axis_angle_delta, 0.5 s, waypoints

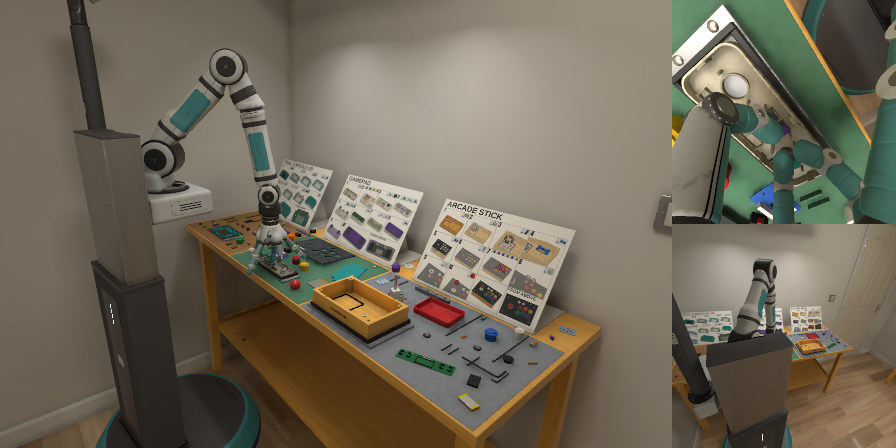R 308 -227 885, 0 0 -100, 13 99 0, 16, tips 0 -15 133, 107 -35 134, 9 13 133, -10 13 133, -108 -35 134. Base. Camera -478 -1296 1465, 68 66 -31, 70 -72 1

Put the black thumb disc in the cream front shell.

position: -0.1 0.0 1.8; rotation: 0.63 0.77 0.06 0.1; gripper: 1.5; thumb: 0.0 0.1 0.0; index: 0.6 -0.2 -0.5; middle: 0.0 -0.1 0.0; ring: 0.1 0.0 0.0; little: -0.4 -0.2 -0.4
base: 0.0 0.0 0.0
